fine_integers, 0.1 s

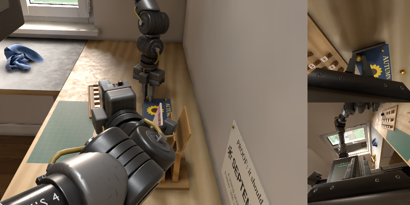R 392 -99 317, -40 92 0, 0 0 -100, 16. L 474 334 40, 0 0 -100, 87 -50 0, 17. Base. Camera 484 -581 602, 1 84 -54, 100 1 4
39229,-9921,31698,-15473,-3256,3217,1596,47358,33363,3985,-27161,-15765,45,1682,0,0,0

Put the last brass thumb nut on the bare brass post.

39249,-9942,31660,-15462,-3251,3216,1596,47371,33364,3970,-25644,-18130,48,3182,13,0,-4
